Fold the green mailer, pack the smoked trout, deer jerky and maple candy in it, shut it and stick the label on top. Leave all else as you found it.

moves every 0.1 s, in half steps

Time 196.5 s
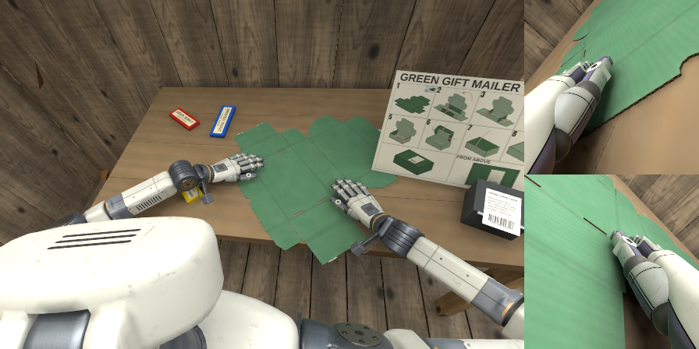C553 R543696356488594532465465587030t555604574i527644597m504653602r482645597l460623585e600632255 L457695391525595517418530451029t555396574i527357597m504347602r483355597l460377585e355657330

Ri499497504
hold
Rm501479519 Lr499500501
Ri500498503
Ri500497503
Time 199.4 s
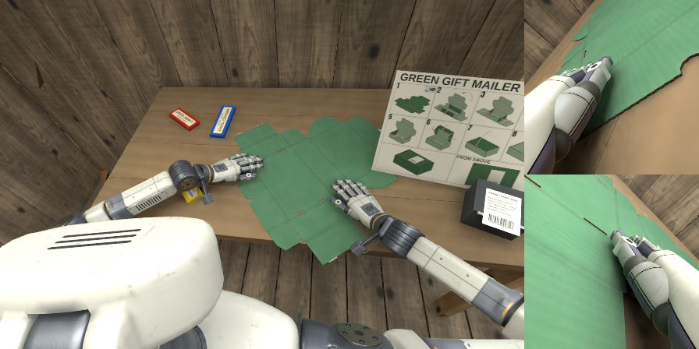C553 R543696356488594532465465587030t555604574i527644596m504654602r482645597l460623585e600632255 L457695391525595517418530451029t555396574i527357598m504347603r483356599l460377585e355657330

Rm502479518r500497503 Li500500497m501516515r500499498
Rm502478519 Li500499495r500499497
Rr500497504 Li500500497m501517515
Ri501496504m502479518r500497504 Li501497494
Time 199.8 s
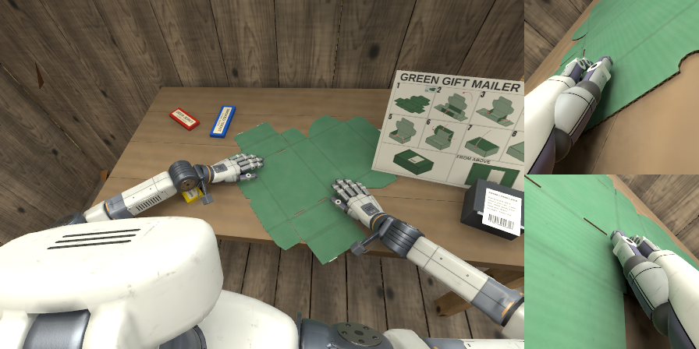C553 R543696356488594532465465587030t555604574i527644597m504654602r482645597l460623585e600632255 L457695391525595517418530451030t555396574i527356594m504346601r482355596l460377585e355657330

Li501498499r499499498
Rr500497503 Li500498500r500501501
Ri500497504 Li499503506m501519517
Rm502479518 Li499502504r500502504
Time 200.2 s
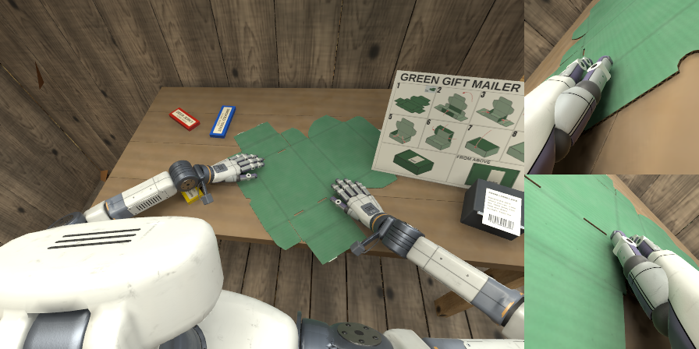C553 R543696356488594532465465587029t555604574i527643597m504654602r482645598l460623585e600632255 L457695391525595517418530451031t555396574i527354593m504345600r482355595l460377585e355657330

Rr500498503 Li500502504m501520518r500502503
Lr500501502
Ri500497503 Li500502502m502520518
Rr500499501 Li500502502r500501502
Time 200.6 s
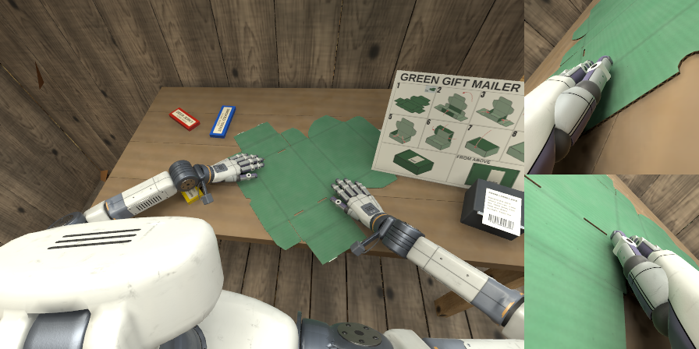C553 R543696356488594532465465587030t555604574i527644597m504654602r482645598l460623585e600632255 L457695391525595517418530451031t555396574i527355595m504346601r482354596l460377585e355657330

hold
Li500502502
Rr500498502 Lr501500500
Rm502478518 Li500502502m501520518r500502502
Rr500497503 Lr500502501
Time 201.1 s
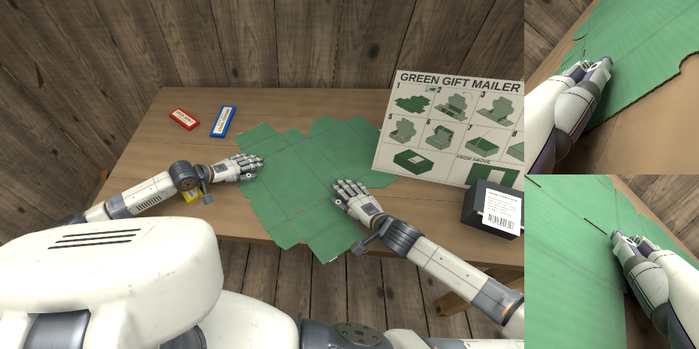C553 R543696356488594532465465587030t555604574i527644597m504654602r482645597l460623585e600632255 L457695391525595517418530451030t555396574i527356596m504346601r483354597l460377585e355657330

hold
Li500502502r500501501
Li500502503r500502502
Ri500496504 Lm502521518r500500501
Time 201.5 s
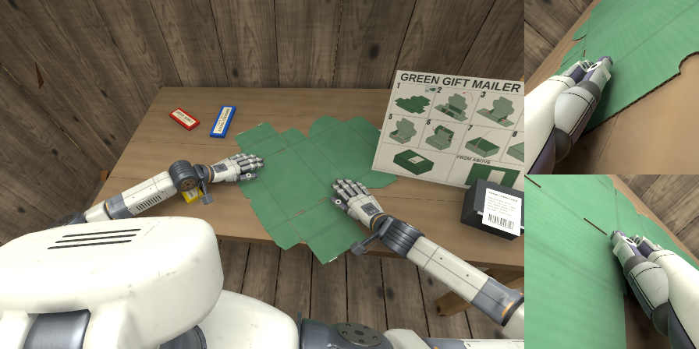C553 R543696356488594532465465587030t555604574i527644597m504653602r482645597l460623585e600632255 L457695391525595517418530451030t555396574i527356596m504346602r482355597l460377585e355657330

Lr500502502
Lr500501502
Li500502502m501521518r500501501
Rm503478518r501498503
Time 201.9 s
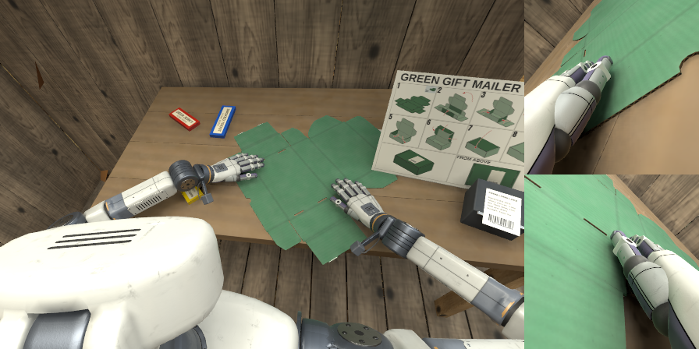C553 R543696356488594532465465587029t555604574i527643597m504653602r482645597l460623585e600632255 L457695391525595517418530451030t555396574i527356597m505347602r482355597l460377585e355657330

hold
Li500502502
Rm503478519r500499501
hold
Ri500496504
Ri500496505r500498502
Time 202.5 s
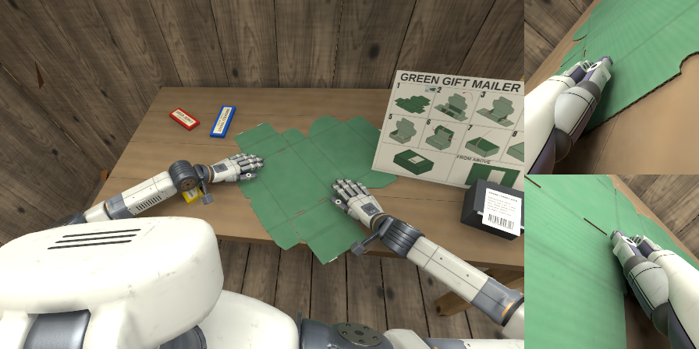C553 R543696356488594532466465587030t555604574i527643597m504654602r483645597l460623585e600632255 L457695391525595517418530451030t555396574i527356597m505347602r482355597l460377585e355657330

hold
Rm502478519r500497503
hold
hold
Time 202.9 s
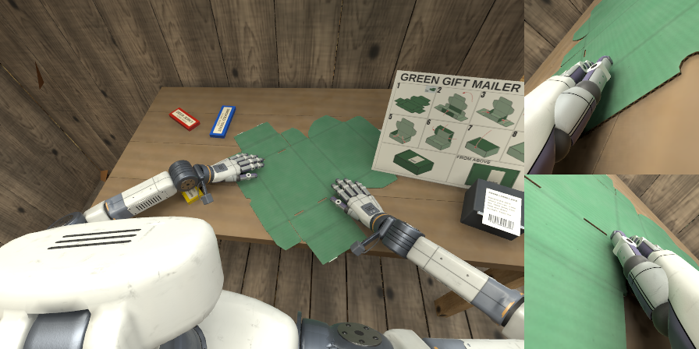C553 R543696356488594532465465587030t555604574i527643597m504654602r482645597l460623585e600632255 L457695391525595517418530451030t555396574i527356597m505347602r482355597l460377585e355657330

Lr500500501
hold
Ri500496504
Lr500503503
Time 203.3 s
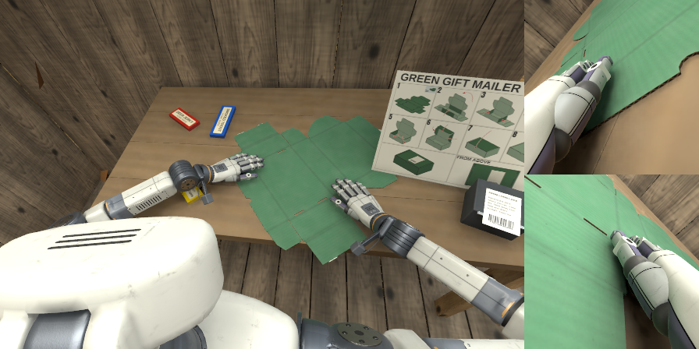C553 R543696356488594532465465587029t555604574i527643597m504653602r482645597l460623585e600632255 L457695391525595517418530451030t555396574i527356596m504347602r482355597l460377585e355657330

Li499502503r500501500
Lr500502502
Lm501520517r500500499
hold
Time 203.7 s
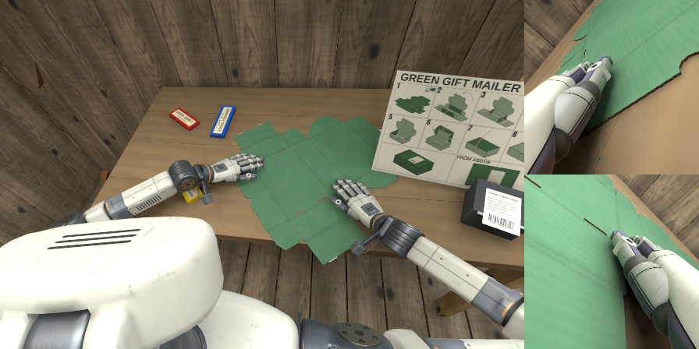C553 R543696356488594532465465587029t555604574i527643597m504654602r482645597l460623585e600632255 L457695391525595517418530451030t555396574i526356597m504347602r482355597l460377585e355657330

hold
Rm503478519 Li500503503r500500501
Li501501501r500500501
hold
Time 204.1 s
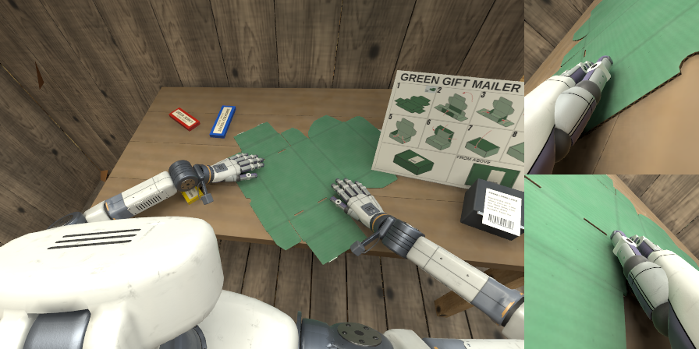C553 R543696356488594532465465587029t555604574i527643597m504654602r482645597l460623585e600632255 L457695391525595517418530451030t555396574i526356597m504347602r482355597l460377585e355657330

Li500502501
Li500502501
Rm502477519 Li500502502
Li500502503
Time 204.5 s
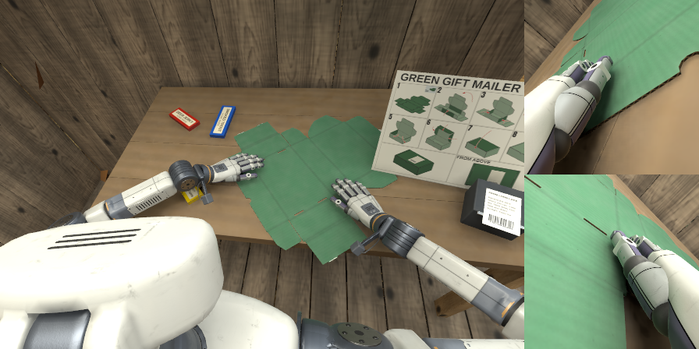C553 R543696356488594532465465587029t555604574i527643597m504653602r482645597l460623585e600632255 L457695391525595517418530451029t555396574i527357596m504347602r482355597l460377585e355657330

hold
Ri501497504 Li500502502
hold
hold
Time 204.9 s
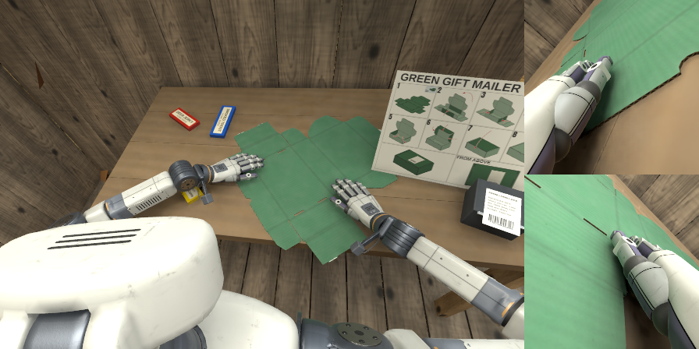C553 R543696356488594532465465587029t555604574i527643597m504653602r482645597l460623585e600632255 L457695391525595517418530451029t555396574i527357596m504347602r482355597l460377585e355657330

Ri500498503 Li500502503
hold
Ri500497504
Rm503478518 Li500502502
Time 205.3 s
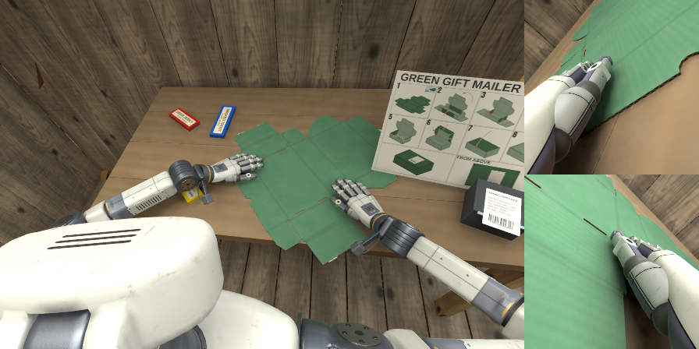C553 R543696356488594532465465587029t555604574i527644597m504653602r482645598l460623585e600632255 L457695391525595517418530451030t555396574i527356597m504347602r482355597l460377585e355657330

Ri500497503
hold
Ri500498502
Ri500498502 Lm501519517
hold
Ri500497502
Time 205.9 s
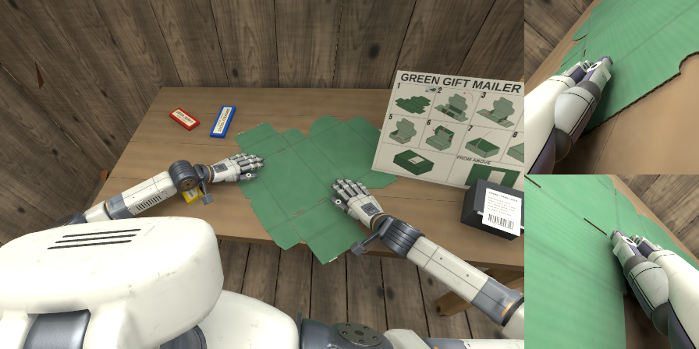C553 R543696356488594532465465587030t555604574i527644596m504653602r482645597l460623585e600632255 L457695391525595517418530451030t555396574i527356596m504346602r482355597l460377585e355657330

Ri500497503r500498503
Ri500497503
Ri500496504 Lm501520517
Rr500499501
Rm502478519
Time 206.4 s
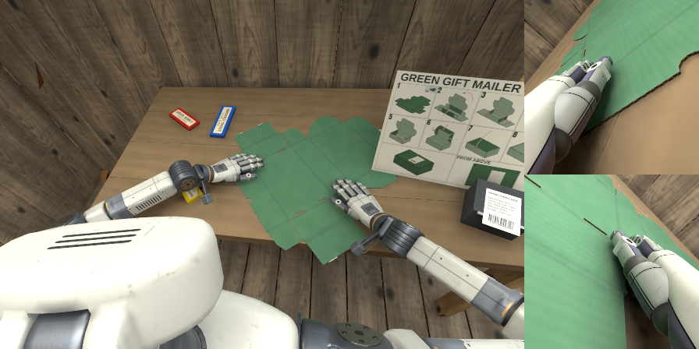C553 R543696356488594532465465587029t555604574i527643596m504653602r482645597l460623585e600632255 L457695391525595517418530451030t555396574i527356596m504347602r482355597l460377585e355657330

Ri500496505 Li500502503
Rr500498502
Li500503503
Ri500496504 Li500502502
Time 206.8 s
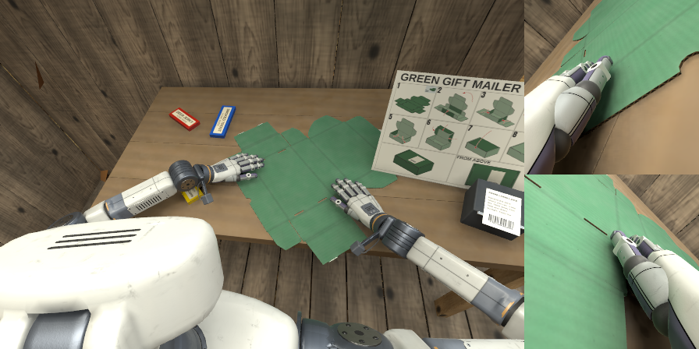C553 R543696356488594532465465587030t555604574i527643597m504654602r482645597l460623585e600632255 L457695391525595517418530451029t555396574i527356597m504347602r482355597l460377585e355657330

Rr500498503
Rm503477519 Li500502503
Ri500496505r500498502
Rr500495505 Li500503503
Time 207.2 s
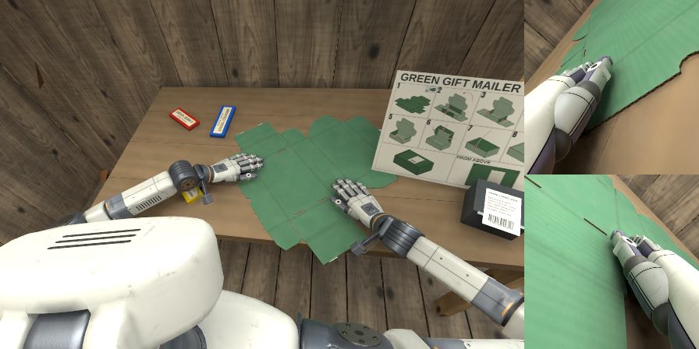C553 R543696356488594532466465587029t555604574i527643597m504653602r482645597l460623585e600632255 L457695391525595517418530451030t555396574i527356597m505347602r482355597l460377585e355657330

Rr500496504 Li500506505
Ri500496504m503477519r500498502 Li500505504
Li500502502
Lm500519516
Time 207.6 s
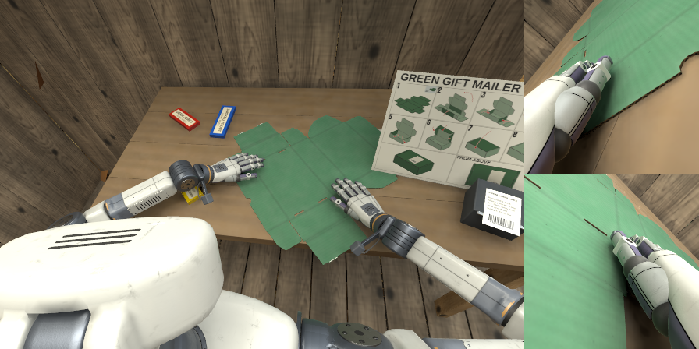C553 R543696356488594532465465587029t555604574i527643597m504653602r482645597l460623585e600632255 L457695391525595517418530451029t555396574i527357597m505347602r482355597l460377585e355657330

hold
Ri500497504m503478519
Lm500519517
hold
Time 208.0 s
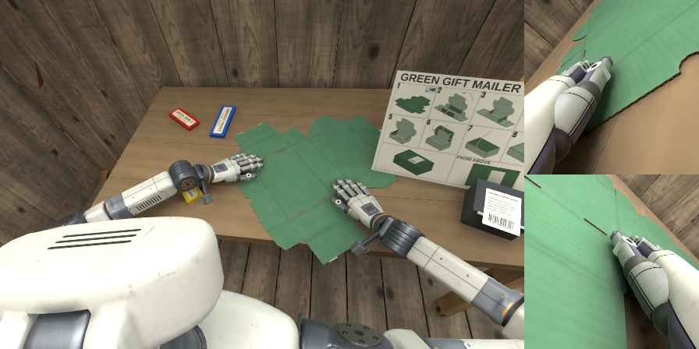C553 R543696356488594532465465587030t555604574i527644597m504654602r482645597l460623585e600632255 L457695391525595517418530451029t555396574i527357597m504347602r482355597l460377585e355657330

Ri500497503 Lm501518517
Ri500496504
Ri500497503 Lm501519517
Lm501517516
hold
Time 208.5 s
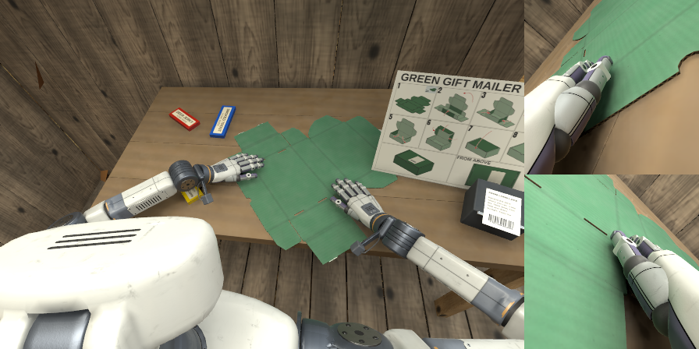C553 R543696356488594532466465587030t555604574i527644597m504654602r482645597l460623585e600632255 L457695391525595517418530451030t555396574i527356596m504346602r482355597l460377585e355657330

hold
Ri500496504 Lm501517515
Rm503477519
hold
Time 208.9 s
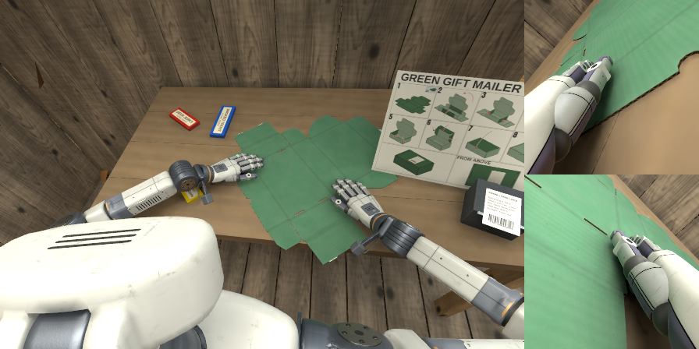C553 R543696356488594532466465587029t555604574i527643597m504654602r482645597l460623585e600632255 L457695391525595517418530451030t555396574i527356596m504346601r482354597l460377585e355657330

Rr501497503 Li500503504m501519517
Rm503477519 Li500503503r500501501
hold
Ri500496504 Li500503503
Lr500501501
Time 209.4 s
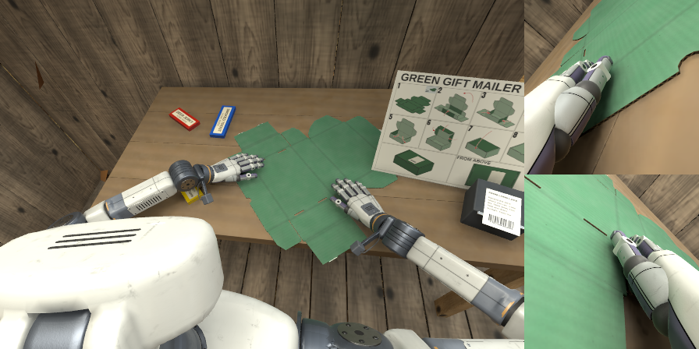C553 R543696356488594532466465587029t555604574i527643597m504653602r482644598l460623585e600632255 L457695391525595517418530451030t555396574i527356596m504346601r482355597l460377585e355657330

Ri500496505 Li500503504m501519517
Ri500497504
Lm501520517
hold
hold
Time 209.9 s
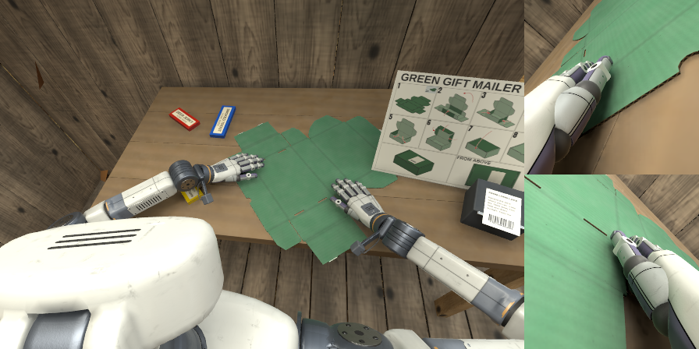C553 R543696356488594532466465587029t555604574i527643597m504653602r483644598l460623585e600632255 L457695391525595517418530451029t555396574i527357597m504347602r482355597l460377585e355657330

hold
Lm501519516
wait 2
Rr500498503
Li500503503
Ri500497503
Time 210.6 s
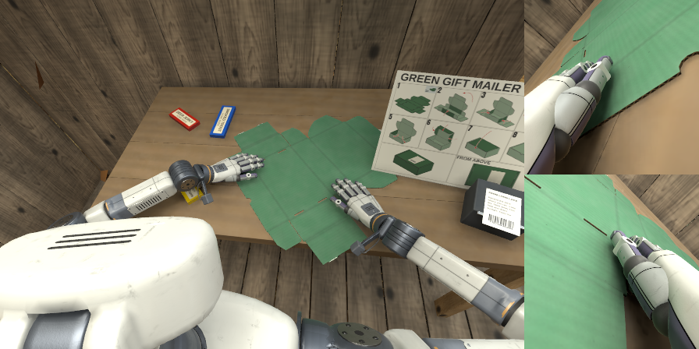C553 R543696356488594532465465587029t555604574i527643597m504653602r483645598l460623585e600632255 L457695391525595517418530451029t555396574i527357597m504347602r482355597l460377585e355657330

hold
Rr500499502
hold
Rr500497503 Lm501519517
Rr500496504
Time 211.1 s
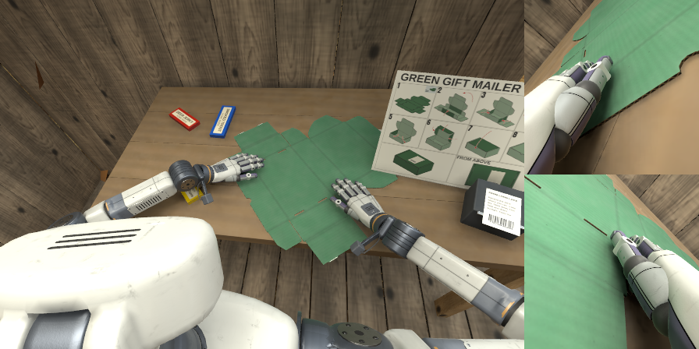C553 R543696356488594532466465587029t555604574i527643597m504653602r482645598l460623585e600632255 L457695391525595517418530451029t555396574i527357597m504347602r482355597l460377585e355657330

Rm503478518r500497503
Rr500498502 Lm501518516
Li500502503
Rr500498502
hold
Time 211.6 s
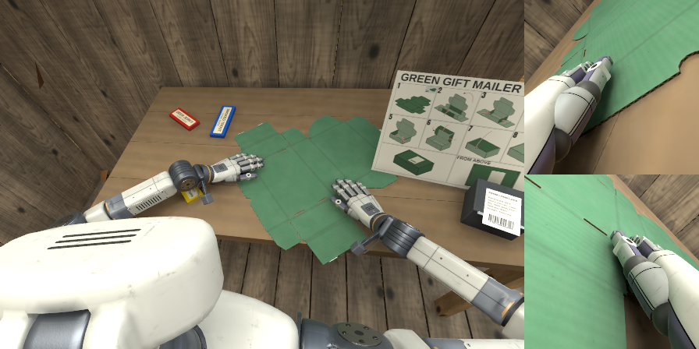C553 R543696356488594532465465587029t555604574i527643597m504653602r482645597l460623585e600632255 L457695391525595517418530451030t555396574i527356597m504347602r482355597l460377585e355657330

Li500502502
hold
hold
Rm503478519
Li500503502
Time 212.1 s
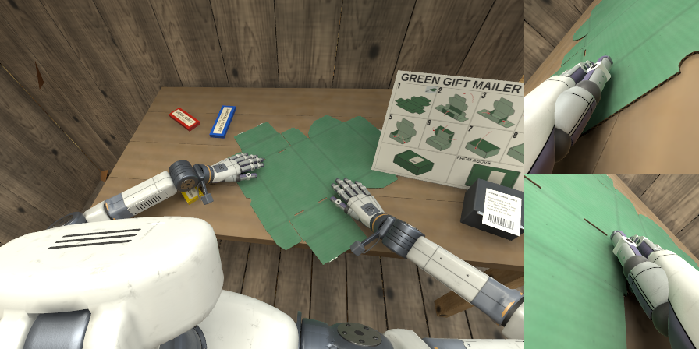C553 R543696356488594532466465587030t555604574i527643597m504654602r482645597l460623585e600632255 L457695391525595517418530451030t555396574i527356597m505347602r482355597l460377585e355657330

hold
hold
Li499504504
Li499503503
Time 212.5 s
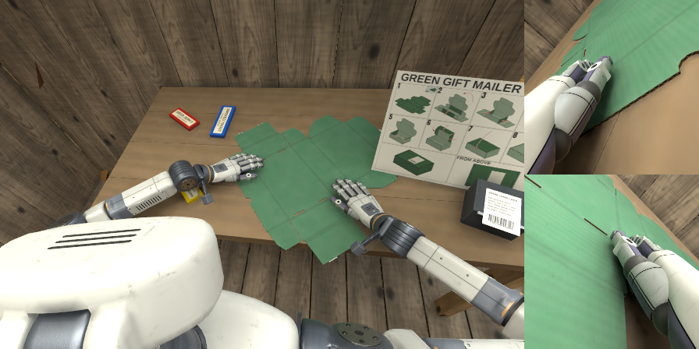C553 R543696356488594532466465587030t555604574i527644597m504654601r482645597l460623585e600632255 L457695391525595517418530451029t555396574i527357597m504347602r482355597l460377585e355657330

Ri500497504
hold
Li500502503
Ri500497503
Ri500498503m503477519r500497503
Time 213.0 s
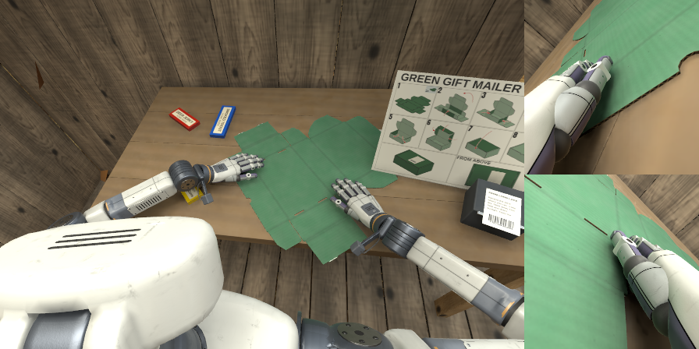C553 R543696356488594532466465587030t555604574i527644597m504654601r482645597l460623585e600632255 L457695391525595517418530451029t555396574i526357597m504347602r482355597l460377585e355657330

Li500503504
hold
Ri500495505 Li500502503
Ri500494506m503477520r500497504
